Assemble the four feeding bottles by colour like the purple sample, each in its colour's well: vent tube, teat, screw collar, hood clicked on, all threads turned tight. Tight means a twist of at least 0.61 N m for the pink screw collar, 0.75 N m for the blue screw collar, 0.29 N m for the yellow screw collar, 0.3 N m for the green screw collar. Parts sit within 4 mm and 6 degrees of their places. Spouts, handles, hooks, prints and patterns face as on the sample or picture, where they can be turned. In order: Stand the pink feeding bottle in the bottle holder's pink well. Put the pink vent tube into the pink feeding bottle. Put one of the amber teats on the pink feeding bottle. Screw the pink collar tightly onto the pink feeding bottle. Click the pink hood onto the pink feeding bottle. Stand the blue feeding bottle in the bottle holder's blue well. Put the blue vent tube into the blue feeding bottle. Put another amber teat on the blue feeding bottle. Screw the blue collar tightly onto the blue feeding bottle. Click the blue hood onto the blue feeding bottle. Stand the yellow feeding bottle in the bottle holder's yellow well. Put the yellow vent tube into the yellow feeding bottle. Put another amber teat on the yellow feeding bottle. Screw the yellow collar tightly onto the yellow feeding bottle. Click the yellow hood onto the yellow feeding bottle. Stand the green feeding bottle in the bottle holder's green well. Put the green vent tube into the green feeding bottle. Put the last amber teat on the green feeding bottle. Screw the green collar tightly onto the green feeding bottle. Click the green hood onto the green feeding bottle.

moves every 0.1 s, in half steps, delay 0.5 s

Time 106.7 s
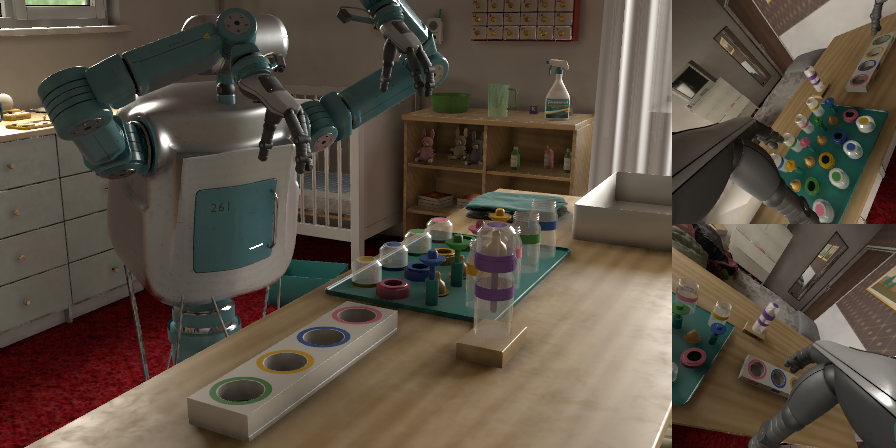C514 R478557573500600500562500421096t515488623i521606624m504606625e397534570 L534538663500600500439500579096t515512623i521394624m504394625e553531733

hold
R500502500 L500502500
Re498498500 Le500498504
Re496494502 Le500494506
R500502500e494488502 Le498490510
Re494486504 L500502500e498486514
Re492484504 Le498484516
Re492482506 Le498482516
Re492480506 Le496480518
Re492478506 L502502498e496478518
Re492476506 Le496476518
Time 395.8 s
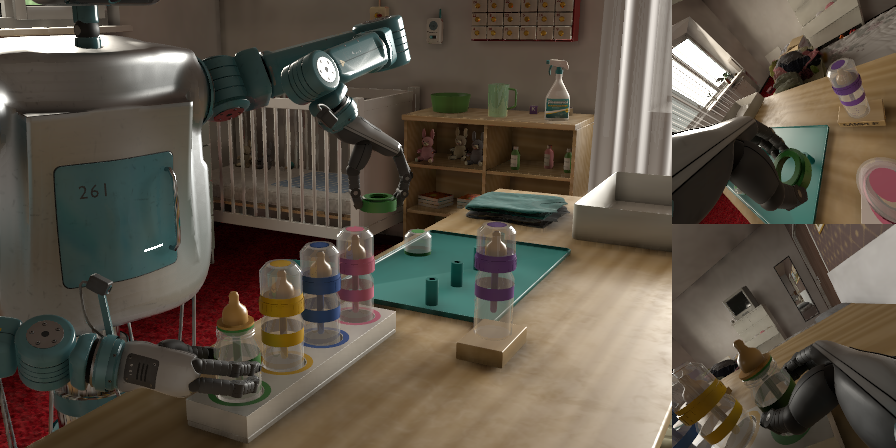C514 R467604477575526560562500422048t515513625i521575625m504576625e345578467 L514572562500600500405500470051t515486624i521420625m503421625e521512618

L446480405498504500500e446472409
L448480405e438472415
L448478407e438482421
L448482407500502500500e440498423
L448486405500504500500
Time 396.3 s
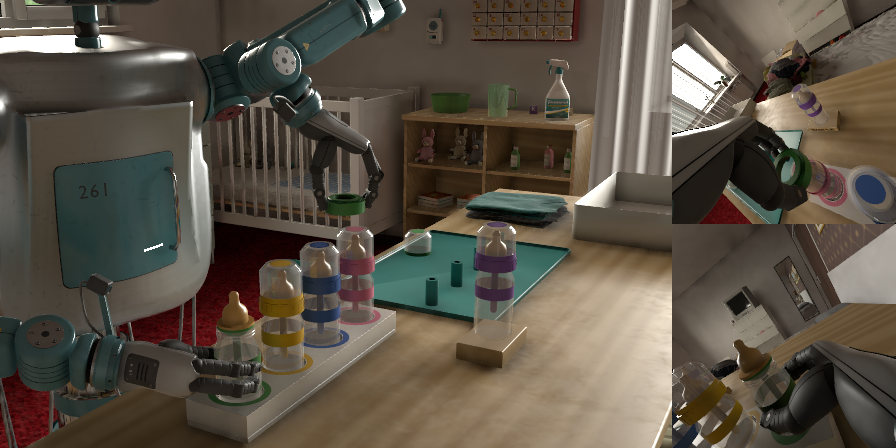C514 R467604477575526560562500422048t515513625i521575625m505576625e345578467 L501566537500600501404500472051t515486624i521420625m503421625e513495587

L448490405
L446498405498504500500e448544425
L448508405e454570423
L452530409e454588427
Re502500500 L458550419e449594435
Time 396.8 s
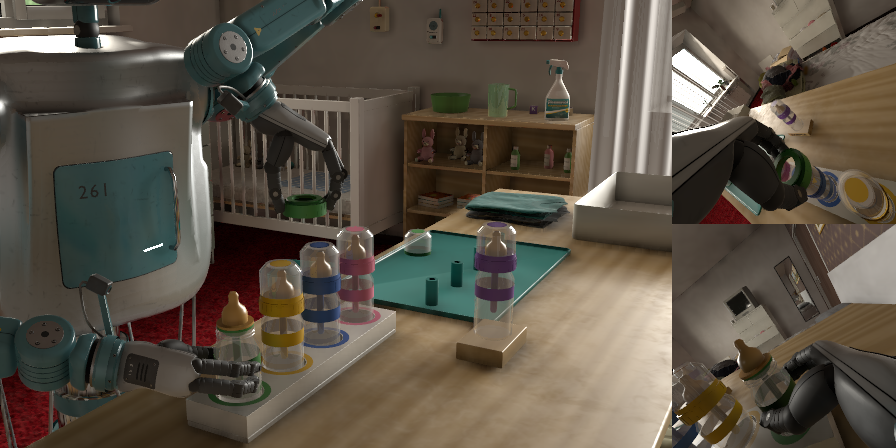C514 R467604477575526560562500422048t516513625i521575625m505576625e345579467 L486561511500600501404500474051t515486624i521420625m503421625e497491563

L469572443e465592455
L483582468e481578474
L494576486e496564488
L500560496e504552494
L502542500
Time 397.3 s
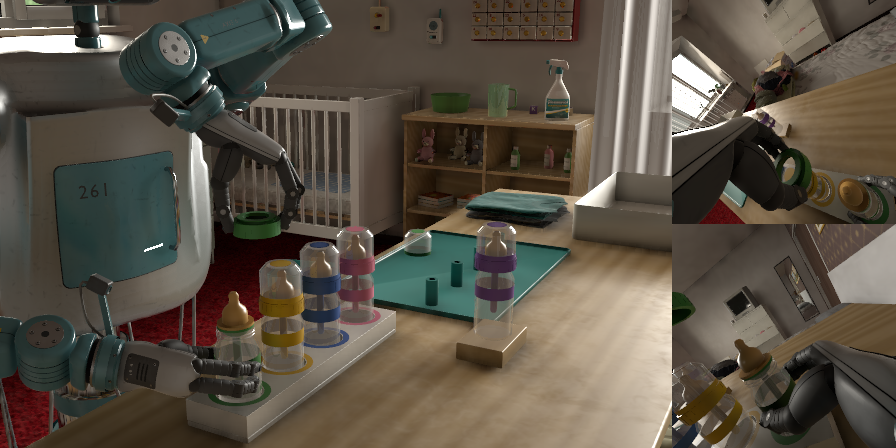C514 R467604477575526560562500422048t516513625i521575625m505576625e345578467 L472562486500600501403500476051t515486624i521420625m503421625e482505543

L502526500
L500512500
hold
hold
hold
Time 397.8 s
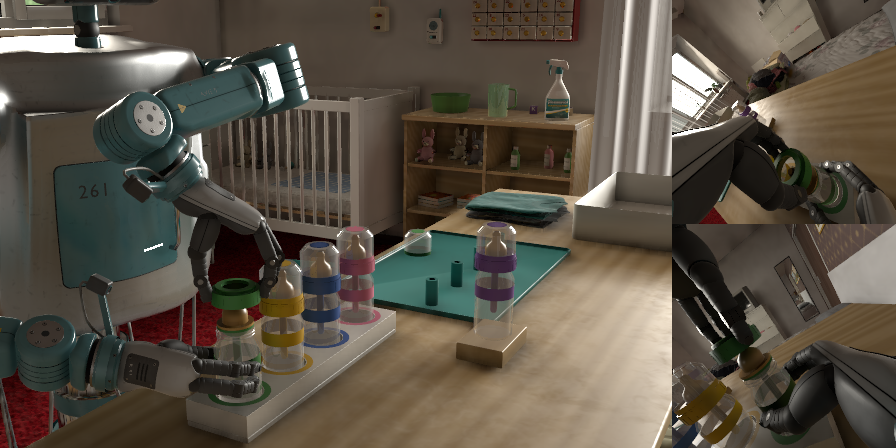C514 R467604477575526560563500422048t516513625i521575625m505576625e345578467 L468581478500600501403500476051t515486624i521420625m503421625e476524535

hold
L498500500
L496502500
L496504500
L498508500
L500510500
L500510500e502516500
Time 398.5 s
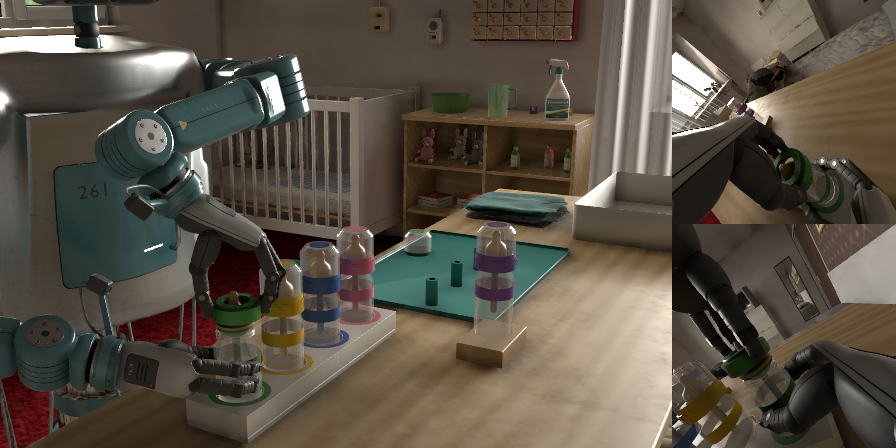C514 R467604477575526560562500422048t516513625i521575625m505576625e345578467 L468584478500600500403500476051t515486624i521420625m503421625e477527535

L500508500e504518502
L500510500e502518500
L502510500
L500510498
L500508498
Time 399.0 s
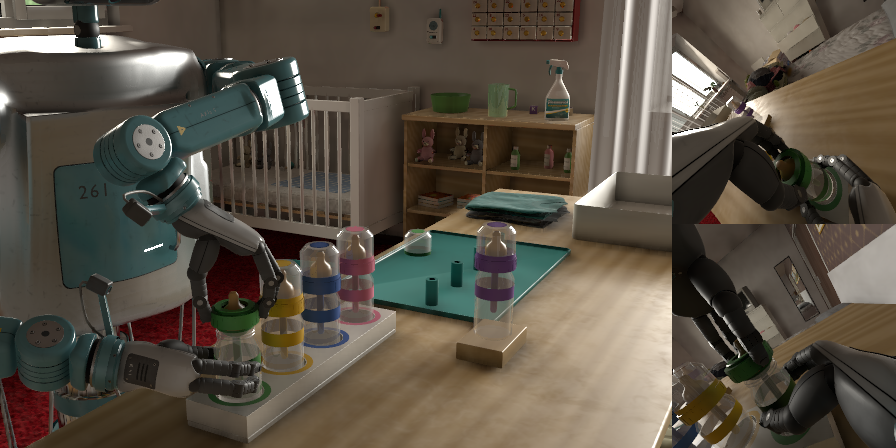C514 R467604477575526560562500422048t516513625i521575625m505576625e345578467 L467586478500600500403500476051t515486624i521420625m503421625e476528535

hold
L500504500
hold
hold
L498504500500522502500
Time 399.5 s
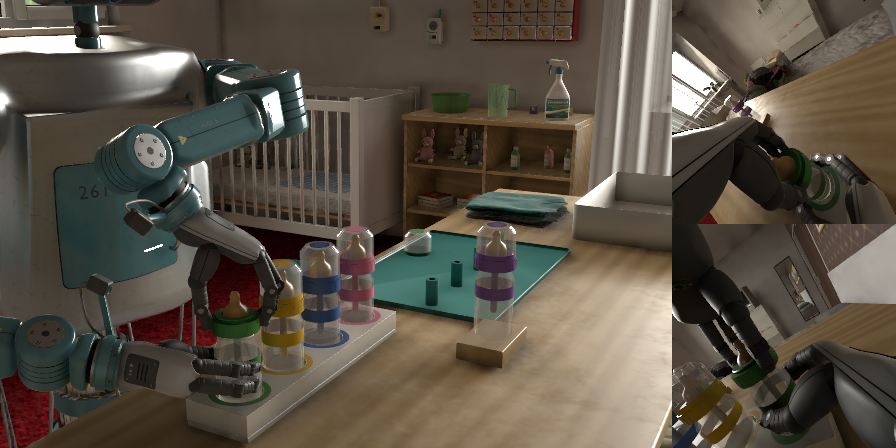C514 R467604477575526560562500422048t516513625i521575625m505576625e345578467 L467589478500600500403500476051t515486624i521420625m503421625e476531535

L498504500500548502500
L500504500500576502500e561498529
L498504500500596500500e577514542
L498504500500606500500
L498504500500610502500t501470494m502512498
L498504500500610502500
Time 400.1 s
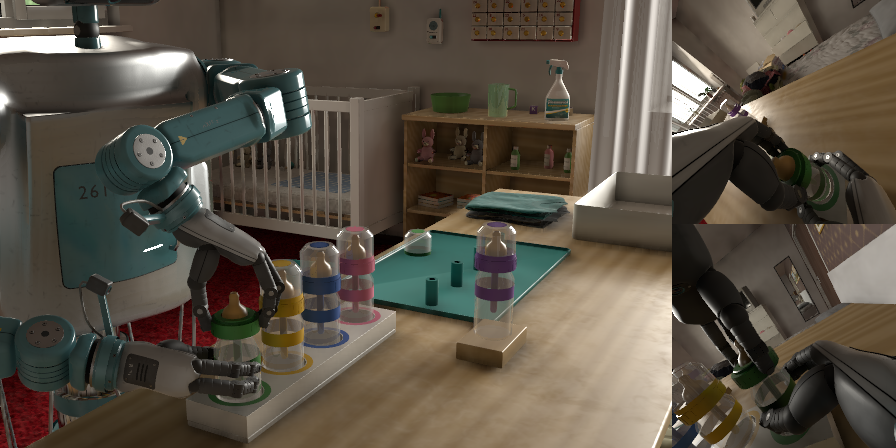C514 R467604477575526560562500422048t516513625i521575625m505576625e345578467 L467589478500600500401500486051t515487624i521420625m503421625e478531535

L498504502500608500500
L498504502500608500500e559496563
L498504502500608502500
L498504502500600502500
L500504502500590502500
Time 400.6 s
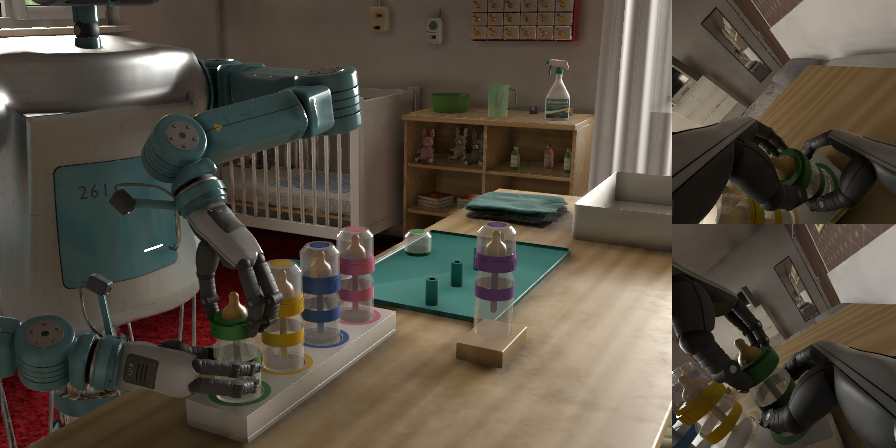C514 R467604477576526560562500422048t516513625i521575625m504576625e345578467 L467589478500600500427500568051t515487624i521421625m504421625e496531546

L500504500498584502500
L500504500498582502500
L500504500500582500500
L498504500500584500500e481528476
L498504500500588502500t503469493i499519497m501511497
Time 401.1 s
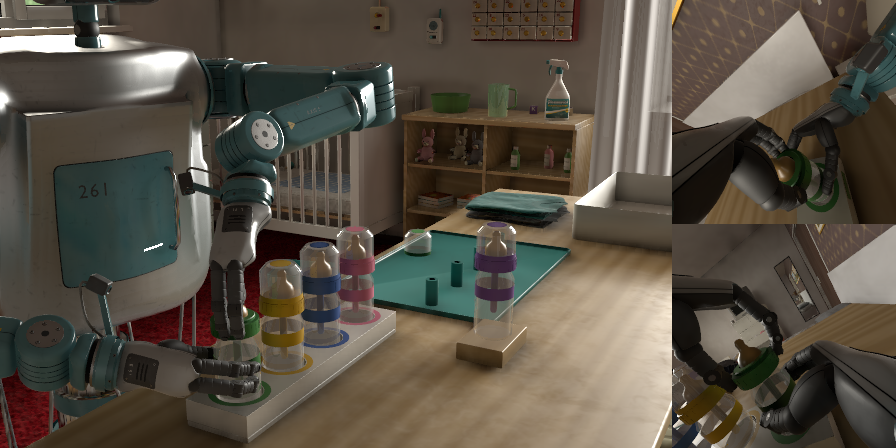C514 R467604477575526560562500422048t516513625i521575625m504576625e345578467 L467589478500600501511499599051t514487624i521421625m504422625e510531561

L500504500500594502500
R500500500500500500500 L500504502500600502500
L498504502500598500500
L498504500500582500500
L498504500500556500500
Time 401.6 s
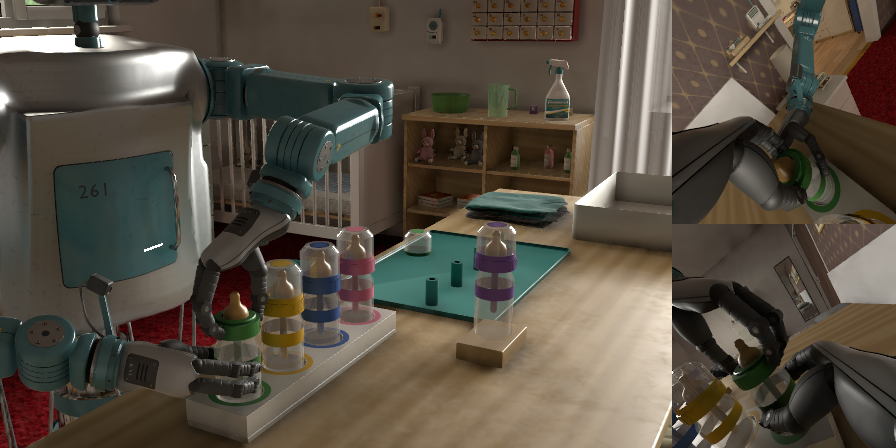C514 R467604477576526560562500422048t516513625i521575625m504576625e345578467 L467589478501600500575499566051t514487624i521421625m504422625e509536560

L500504502500528500500
hold
hold
hold
L498504500t501481497i499512498m500507498
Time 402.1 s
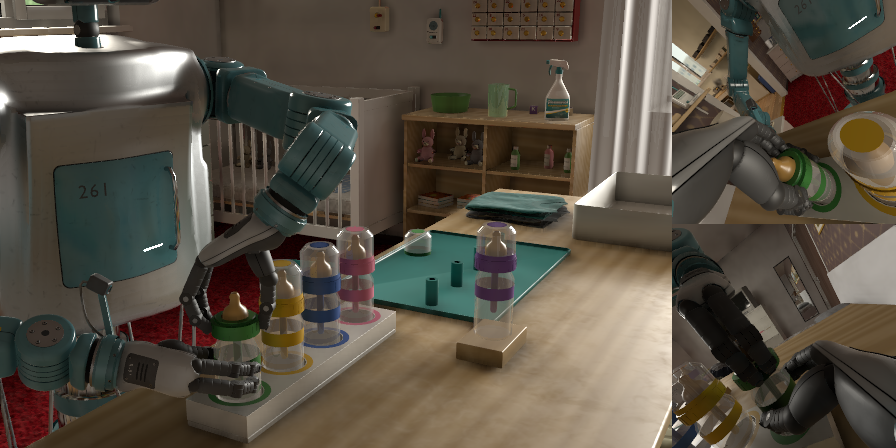C514 R467604477576526560562500422048t516513625i521575625m504576625e345578467 L467589478500600500600500492051t516487624i521421625m505422625e492540544

Lt500497500i500502500m500501500
L500506500t500501500i500499500m500499500
Lt500501500i500498500m500498500
Lt500501500i500498500m500498500
L500502500500496500500t500502500i500497500m500497500
L500500500500478500500t500506500i500493500m500493500e532498517
L500498500500456500500t500507500m500492500
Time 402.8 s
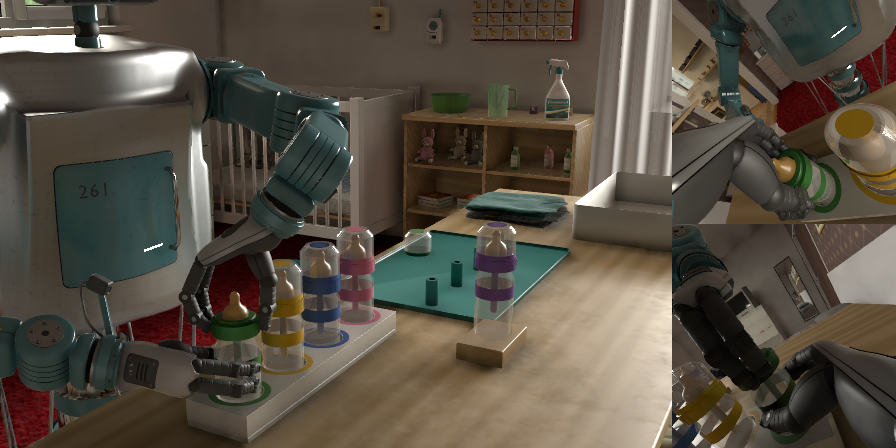C514 R467604477576526560562500422048t516513625i521575625m504576625e345578467 L467589478500600500599500485053t516489624i521421625m504421625e487539541

L500498500500428500500t500504500
L500498498500406500500t500501500e584496576
L500498500500396502500
L498498500498398502500t500499500e557458561
L498498500498408502500
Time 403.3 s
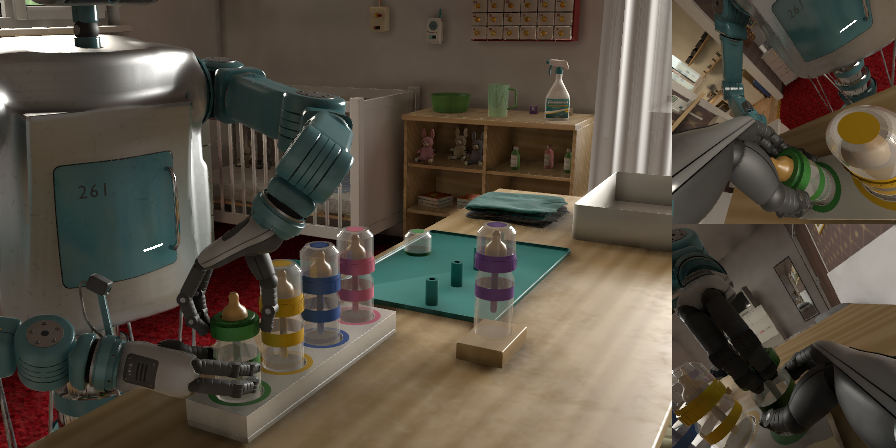C514 R467604477576526560562500422048t516513625i521575625m504576625e345578467 L467590478501600500600499496063t516493624i521415625m504416625e490539542

L498498498498418502500e516440520
L498500498498424502500
L498500500500424502500e500480502
L498498500500422502500e498526496
L502498498500416502500
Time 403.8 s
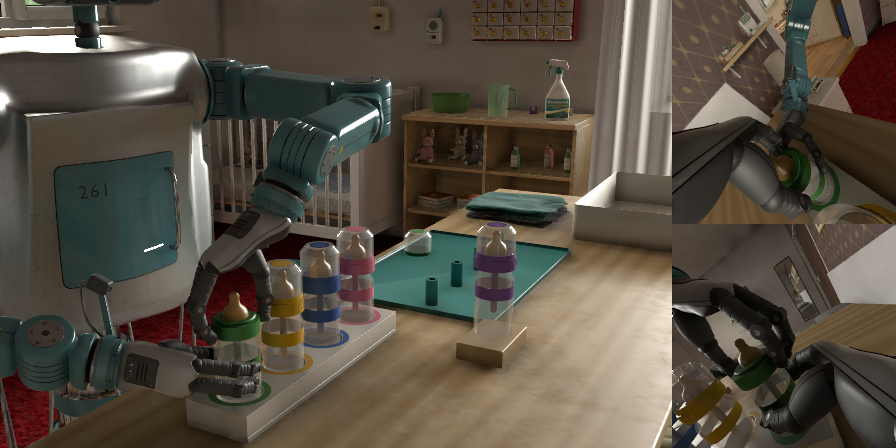C514 R467604477576526560562500422048t516513625i521575625m504576625e345578467 L467590478501600501569499572069t516495624i521412625m504411625e509536559

L504498496500404500500
Rt502541488m500484495 L502498496500396500500
L500500496498392500500
L502500498500392498500
L502500498500392498500e426510434
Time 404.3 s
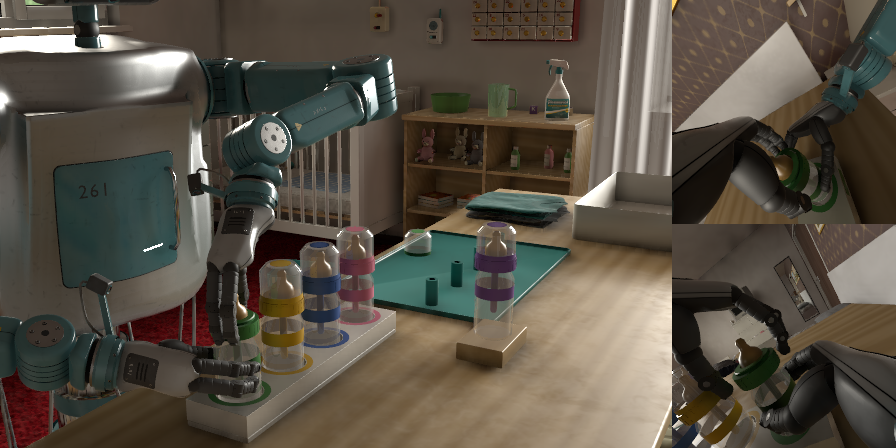C514 R467604477576526560562500422048t516513625i521575625m505576625e345578467 L466590478500600501506499600068t516495624i521412625m504411625e510528561

L500500500500392498500
L500500500502392500500e415514444
R500500500 L500500502502400500500
L500500502500420500500e435508466
L500502502500446500500
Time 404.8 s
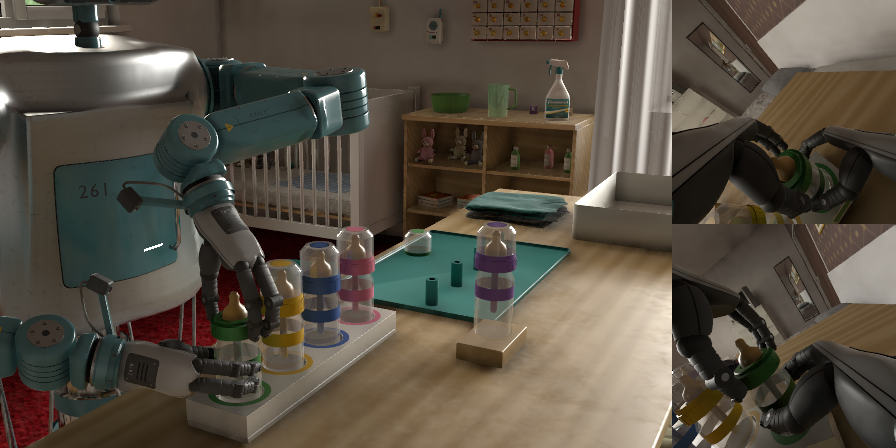C514 R467604477576526560562500422048t515513625i521575625m504576625e345578467 L467589478499600500422500563068t516495624i521412625m504411625e499532549

L500500500500474500500
hold
hold
Lt500498500i500502500m500502500
Lt500495500i500505500m500505500
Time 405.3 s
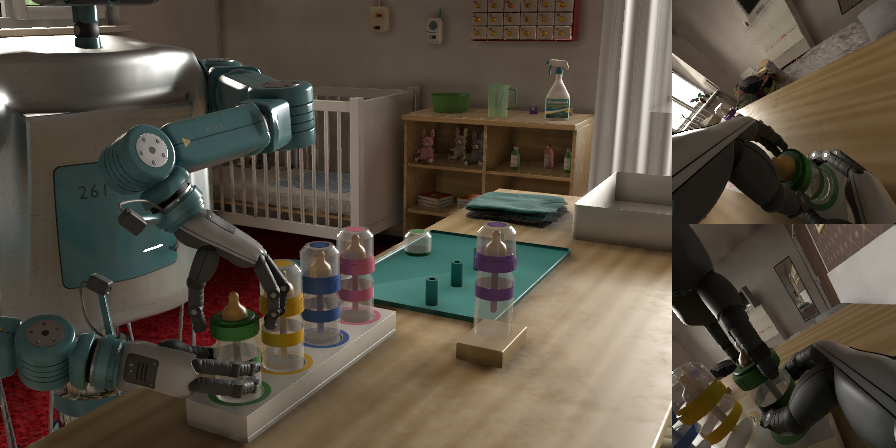C514 R467603477576526560562500422048t515513625i521575625m504576625e345578467 L467589478500600500402500483068t516495624i521412625m504411625e480535536

Lt500495500i500505500
Lt499495500i500505500m500505500
Lt499495500i500505500m500505500
Lt500495500i500505500m500505500
Lt500501500i500501500m500505500
Lt500497500i500502500m500501500
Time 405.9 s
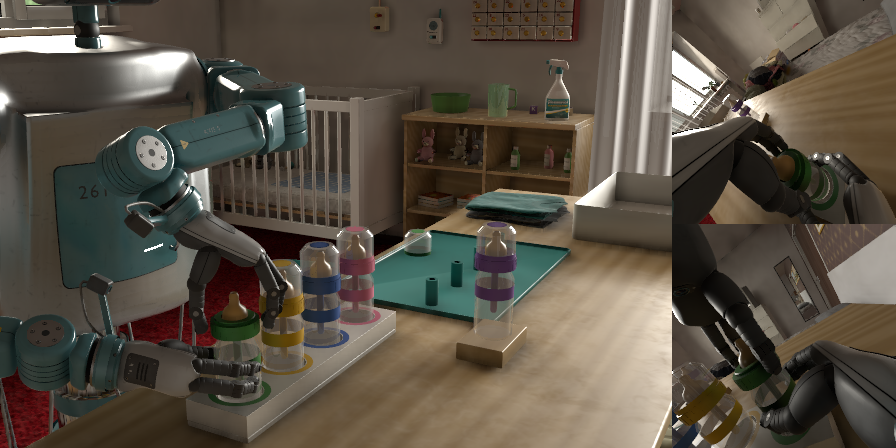C514 R467603477576526560562500422048t515513625i521575625m504576625e345578467 L467589478500600500403500476063t516492624i521415625m504414625e477535535

Lt501485498i500509499m500503499
Lt502473496i499516498m500506499
L500500500500502500500t502470494i499518497m500509498
L500500500500518500500t502470494i499520496m500512498
L500500500500540500500i499521496
L500500500500568500500
L500502500500592500500e571478538
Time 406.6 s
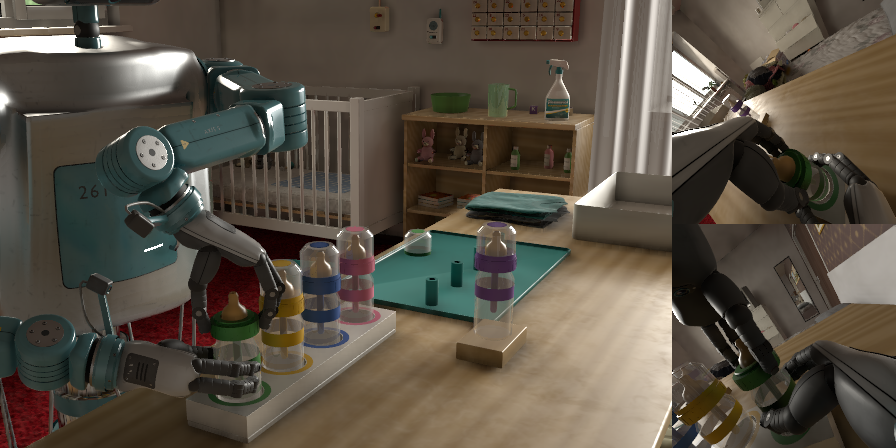C514 R467603477576526560562500422048t515513625i521575625m504576625e345578467 L467589478500600500403500476054t515488624i521420625m504420625e477535535

L500502502500604500500
L500500502500606500500e581500558
L500500502500606500500
L500502500500606500500
L500502500500608500500t500469493i500519496
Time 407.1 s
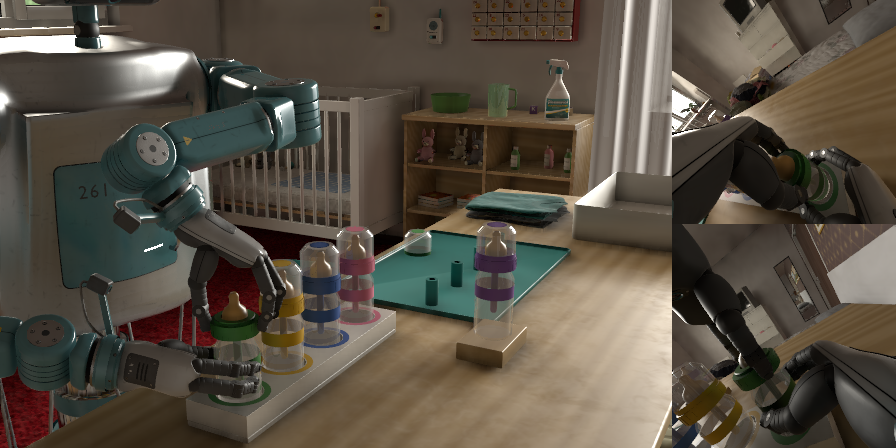C514 R467603477576526560562500422048t515513625i521575625m504576625e345578467 L467589477500600500400500504051t516487624i521421625m503421625e483534538

L502500500500608502500e551496559
L502500502500600502500
L502500500498590502500
L502500498498586502500
L502500498500582502500
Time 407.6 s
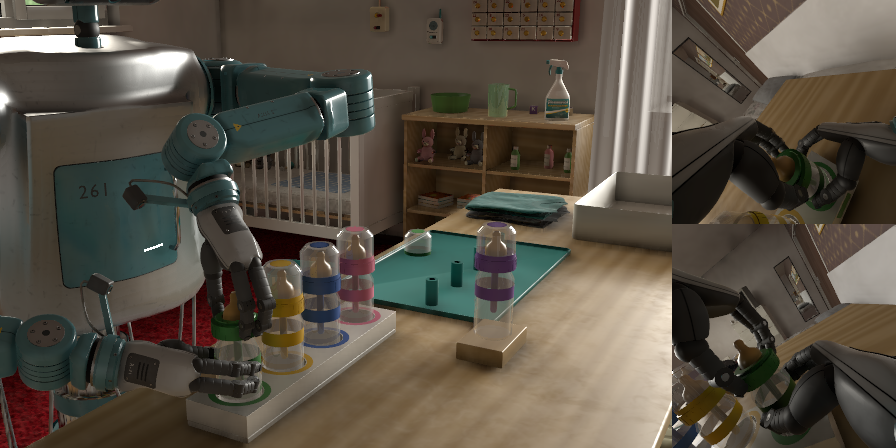C514 R467603477576526560562500422048t515513625i521575625m504576625e345578467 L467589478500600501446500584051t516487624i521421625m503421625e503533553

L502500498500580502500
L502502498500582502500e482526480
L502500498498586500500
L502500498500590500500
L502502498500598500500t499470493m501511497
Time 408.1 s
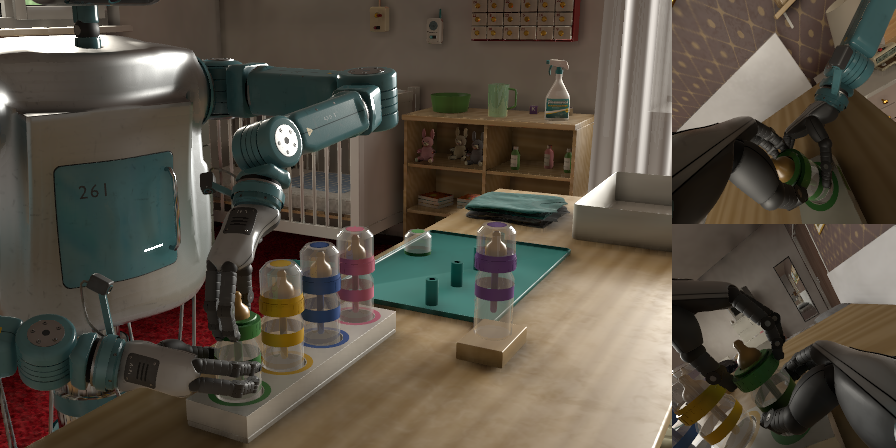C514 R467604477576526560562500422048t515513625i521575625m504576625e345578467 L467590478500600501532499595051t516487624i522421625m503421625e512533563

L502502500500600500500
L500502500500582500500
L500502500500558500500
L500500500502530500500
hold
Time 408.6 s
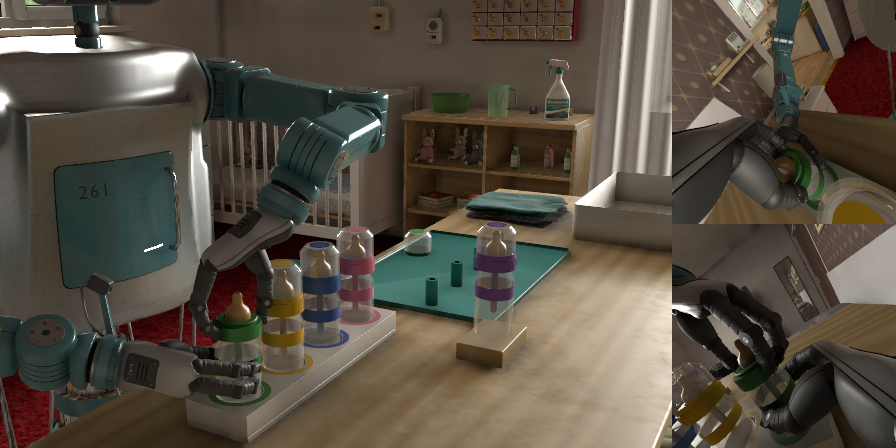C514 R467604477576526560562500422048t516513625i521575625m504576625e345578466 L467590478500600500589500546051t516487624i522421625m503421626e505540555

hold
L500502500t501473495i499518497m501510498
Lt500488499i499508499m500505499
Lt500501500i500499500m499500500
Lt500501500m500499500
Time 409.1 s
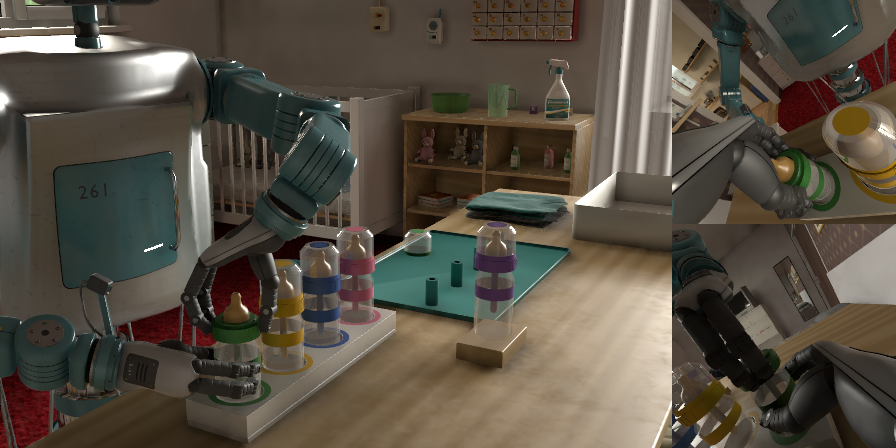C514 R467604477576526560562501422048t516513625i521576625m504576625e345578466 L467590478499600500599501485051t515486624i522421625m504420625e487540540

Lt500501500i500499500m500498500
L500502500500496500500t500502500i500499500m500498500
L500502500500478500500t499504500i500497500m500496500e535500523
L502500500500454500500t500508500i499491500m500493500
L502498500500426500500t500506500i499491500m500495500
L500498500498406500500i499496500
L498498502498400500500t501500500e576486578
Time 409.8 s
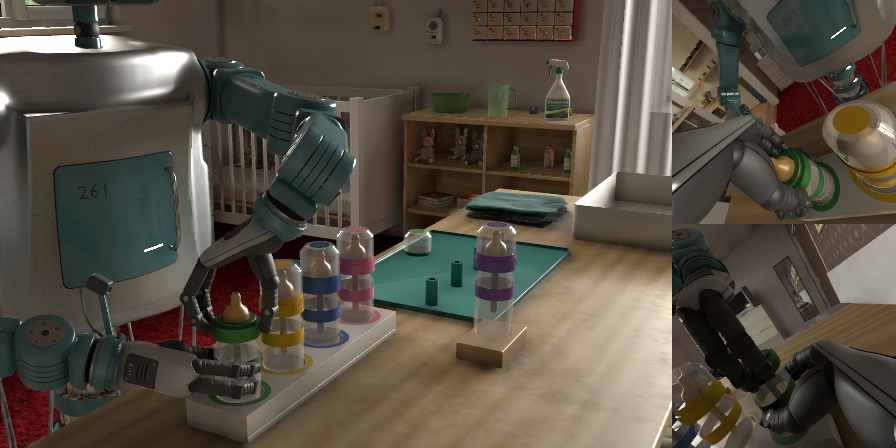C514 R467604477576526560562500422048t516513625i521575625m504576625e345578466 L467590478500600500599500485055t515488624i522419625m504418626e486540540

L498500502500400502500i500502500
L498498500500408502500t500499500
L498500500498418502500e521452527
L498500500498422502500e510458512
L498500500500422502500
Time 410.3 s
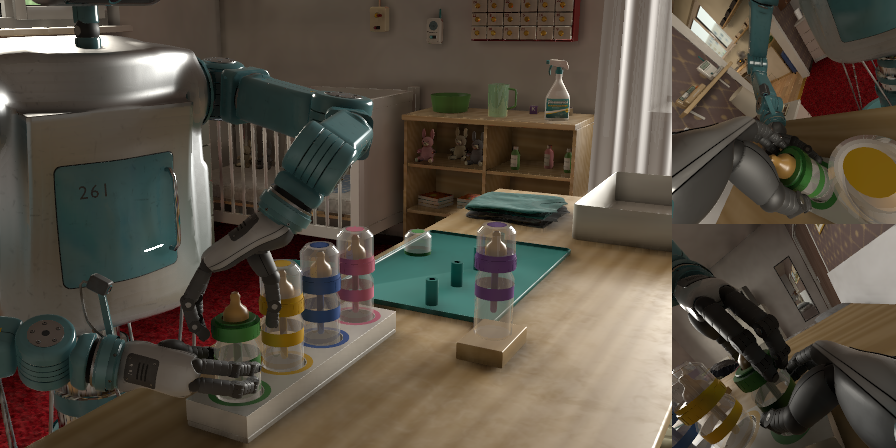C514 R467604477575526560562500422048t515513625i521575625m504576625e345578467 L468590478501600500594499534070t515495624i521410625m504412626e502541552

L500500498500420502500
L500498498500416500500
L500498498500406500500
L500498496500396500500
L500500496498392500500
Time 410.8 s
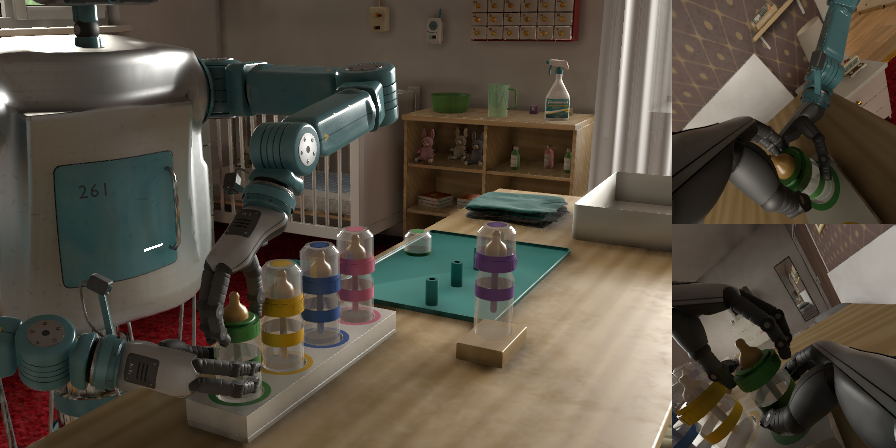C514 R467603477575526560562500422048t515513625i521575625m504576625e345578467 L467590478501600500540500591068t515495624i521411625m504412626e511530563

L502500498498390500500e433506434
L502500498500390500500
L500500500502392500500
L500502500502392500500e417520446
L500502500502400500500
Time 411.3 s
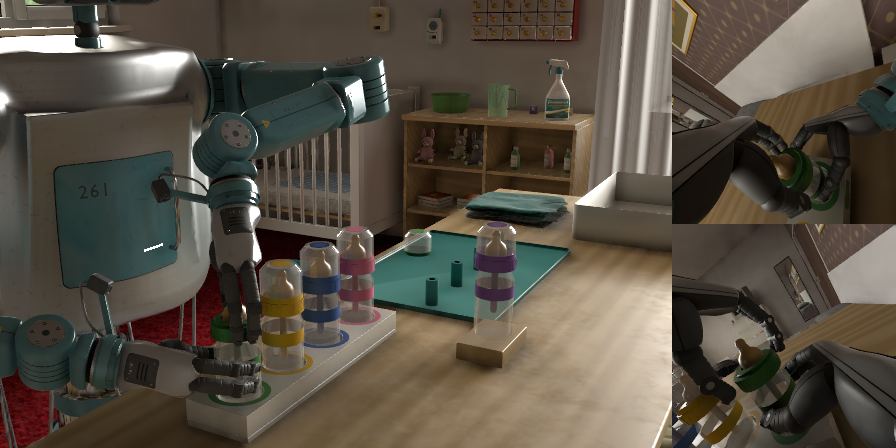C514 R467603477576526560562500422048t515513625i521575625m504576625e345578467 L467590478500600501461499592068t515495624i521411625m504412626e506529555

L500502502502422498500
L500500502500448498500
L500500500500474500500
hold
hold
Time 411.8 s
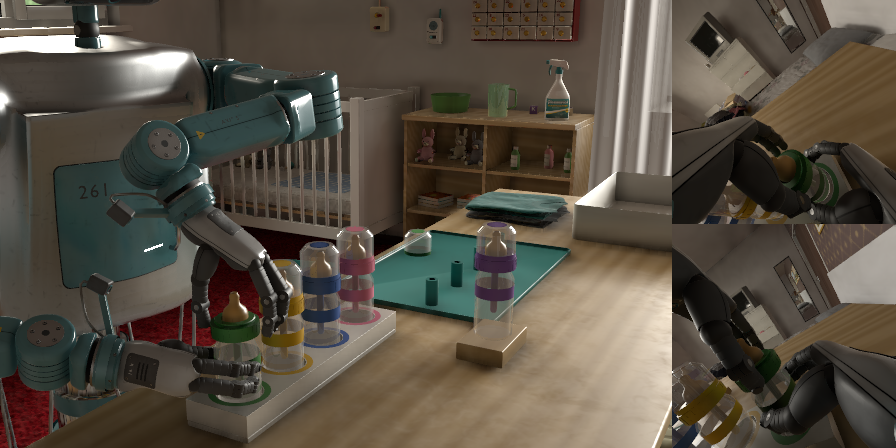C514 R467603477576526560562500422048t515513625i521575625m504576625e345578467 L468590477499600500402499518068t515495624i521411625m504412626e487533540

Lt500499500i500502500m500502500
Lt500495500i500505500m500505500
hold
Lt500495500i500505500m500505500
Lt500496500i500505500m500505500
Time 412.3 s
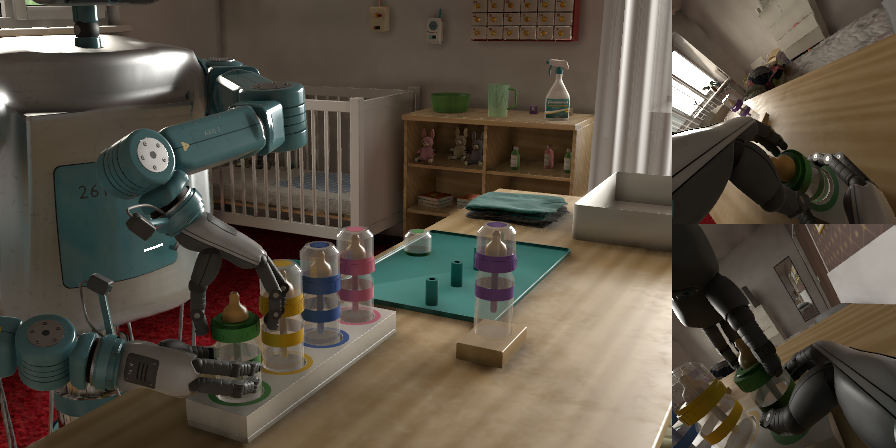C514 R467603477576526560562500422048t515513625i521575625m504576625e345578467 L467590478500600500403500476068t515495624i521411625m504412626e477535535

Lt500496500i500505500m500505500
Lt500501500i500505500m500506500
Li500505500m500501500
Lt500491499m500503499
Lt501478497i500510498m500505498
L500500500500502500500t502468494i499516497m501509498
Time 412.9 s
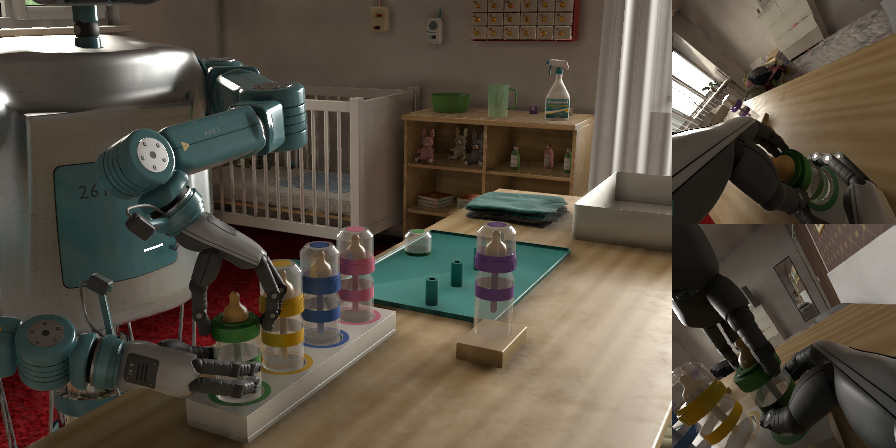C514 R467603477576526560562500422048t515513625i521575625m504576625e345578467 L467590478500600500403500476057t515490624i521418625m504418626e477535535

L500500500500518500500i499517497m501510498
L500500500500538500500t502469494i499519496m501512497
L500500500500566500500e553480525
L500500500500590500500e571488538
L500500500500604500500
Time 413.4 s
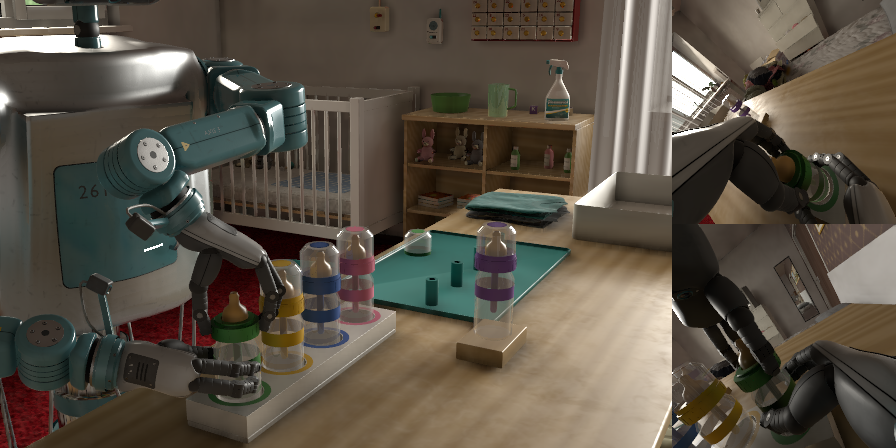C514 R467603477576526560562500422048t515513625i521575625m504576625e345578467 L468590478500600500403500476052t515489624i521422625m504421625e477535535

L500500500500606500500
L500500500500606500500
L500500500500606500500
L500500500498606500500e563496563
L500500500498606502500
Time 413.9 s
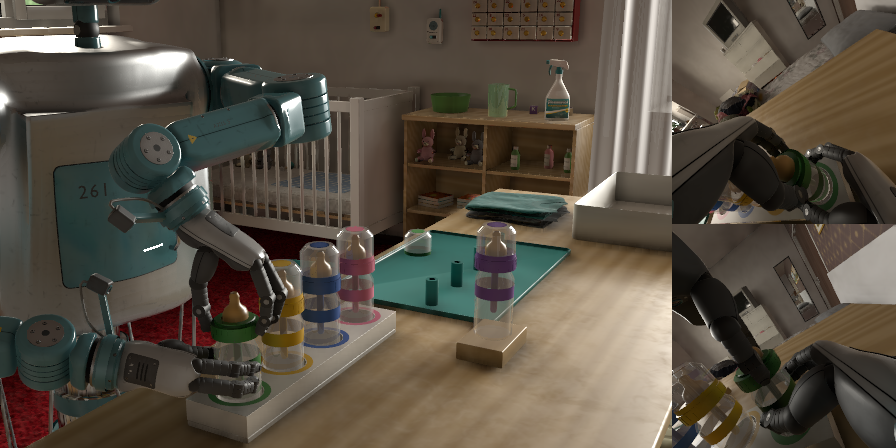C514 R467603477576526560562500422048t515513625i521575625m504576625e345578467 L467590477500600500402500521051t516487624i521422625m504422625e487533540

L500500500500600502500
L500500500498592502500
L500500500498586500500
L502500498498582500500
L502500498500582502500
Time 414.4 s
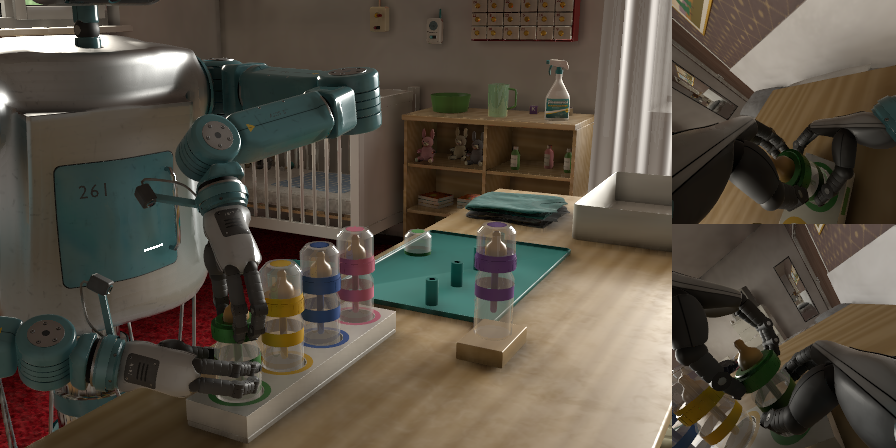C514 R467604477576526560562500422048t515513625i521575625m504576625e345578467 L467590478500600501462499593050t516487624i521422625m504422625e506532555

L500500498500586502500e480548480
L500500500498592500500
L500500500498588502500t499469493
L498500500500572502500
Rt501542487i499474493m501484495 L498500502500548500500t494470493m501510498
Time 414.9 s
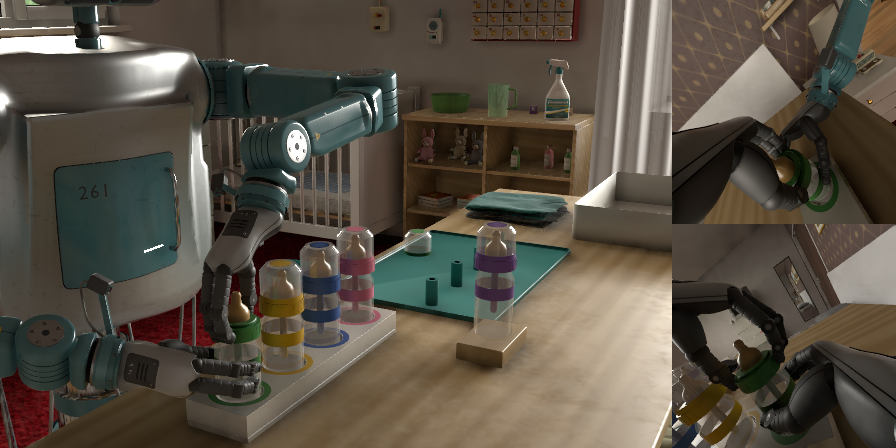C514 R467604477576526560562500422048t515513625i521575625m504576625e345578467 L467590478501600501543499590050t516487624i521422625m504422625e511534562

L498500502500524500500
Lt489470493i501520496
hold
L498500502500504500500
Lt494485498i500510499m501505499
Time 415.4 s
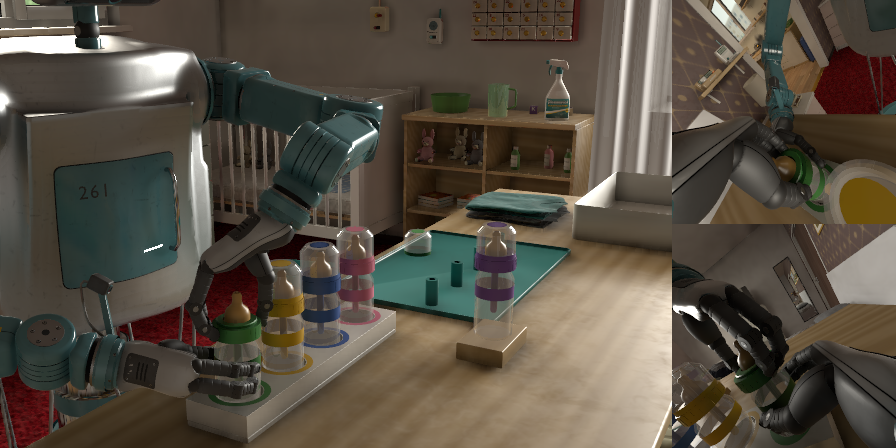C514 R467604477576526560562500421048t516512625i521575625m504576624e345579467 L467590478500600500593500537050t522487624i520422625m504423625e503542553

Lt501500500i499500500m500501500
L500502500t500501500i500499500m500499500
L500502500t499501500i500499500m500498500
L500494500t498502500i500498500m500497500
L500480500t498502500i500498500m500497500
L502458502t495508500i501491500m501490500
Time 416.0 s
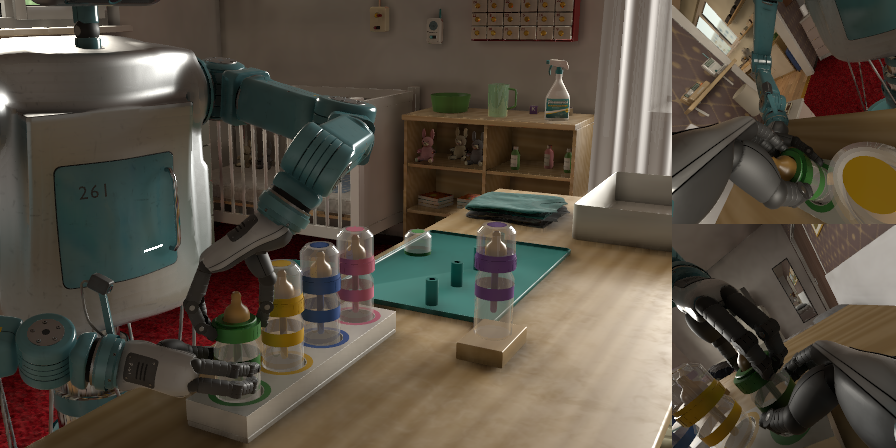C514 R467604477577526559561500421048t516512625i521574625m504575624e345579467 L467590478500600500596500529050t523487624i520422625m503423625e501543552

L502436506t494507500i501491500
L510424520500498500500t494505500i501494500
L519420544500492500500t495501500e543458543
L532432571500486500500e562464573
L540452589500478500500e568478596
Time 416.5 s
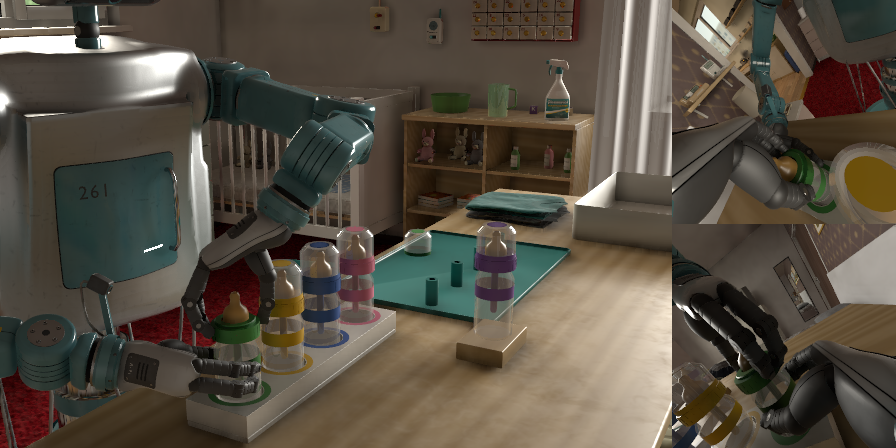C514 R467603477576526560562500422048t515512624i521575625m504576624e345579467 L467589478500600500596500527056t524490624i520419625m503420626e501542551

L544474599502472500500e565492612
L546488603502470502500e557498621
L546500603502470502500e545502623
L546506603502470500500e533504629
L544512603502470500500e521504631
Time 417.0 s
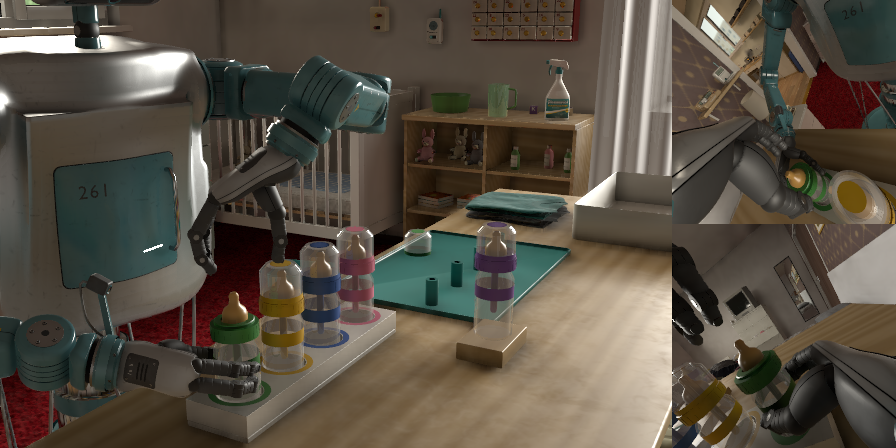C514 R467603477576526560562500422048t515512624i521575625m504576624e345578466 L471570487500600499595500532070t516496624i521411625m504411626e510533560

L544514603500470500500
L544516603500470502500
L546516603502470502500
L546516603502470500500
L546516601502470500500
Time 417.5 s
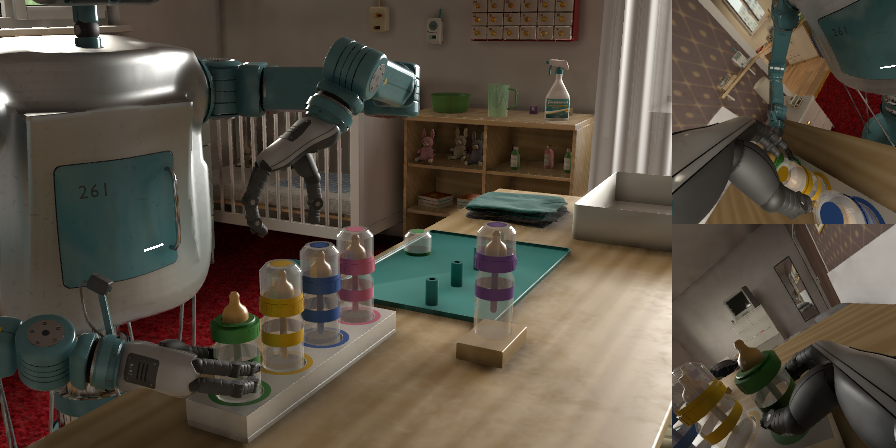C514 R467603477575526560562500422048t515512624i521575625m504576624e345578467 L483567514500600500582500557070t516496624i521411625m504411626e523532592

L546516603502470500500
L546516603502470500500
L544514603500470500500
L544516603500470500500e416486598
L546516603502470500500
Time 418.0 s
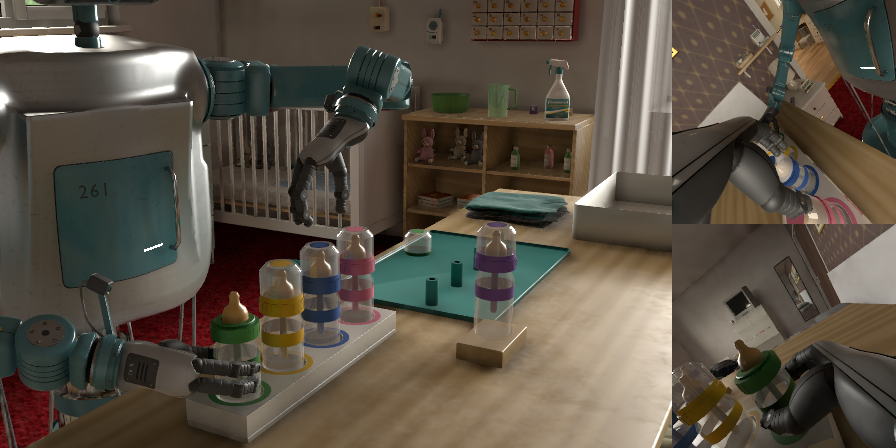C514 R467603477575526560562500422048t515512624i521575625m504576624e345578467 L494571541500600500563500577070t516496624i521411625m504411626e521533628

L546516601502470500500
L546516603502468500500
L546514603502468500500
L546514603502470500500
L546516601500470500500e431502530
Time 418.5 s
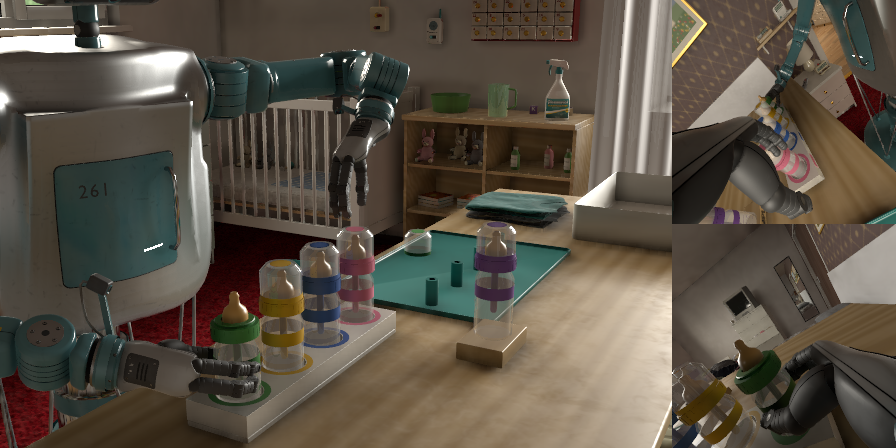C514 R467603477576526560562500422048t515512624i521575625m504576624e345578467 L506575569500600500540500592070t516496624i521411625m504411626e502530659

L544516603500470500500
L544516603502470500500
L546520601502470500500
L546524599502470500500
L544528599502470498500
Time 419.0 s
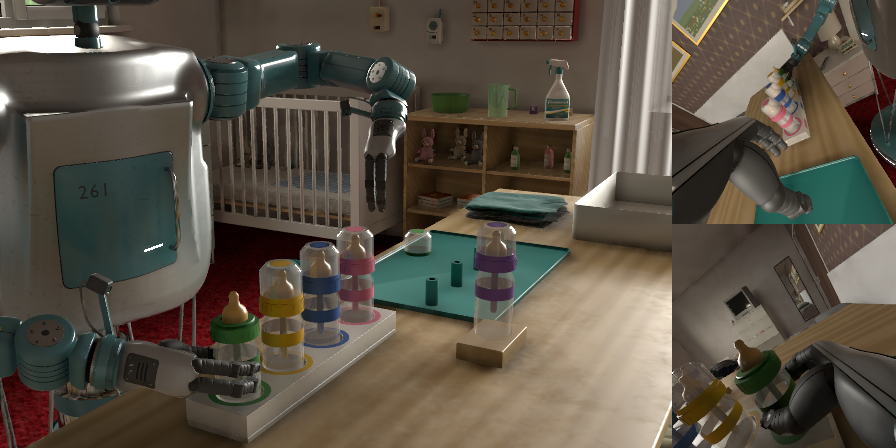C514 R467603477576526560562500422048t515512624i521575625m504576624e345578467 L518579596500600500512500599070t516496624i521411625m504411626e480526674

L542532599502470498500
L540542593500474500500
L536552583500482500500
L531556565502488498500
L519552542
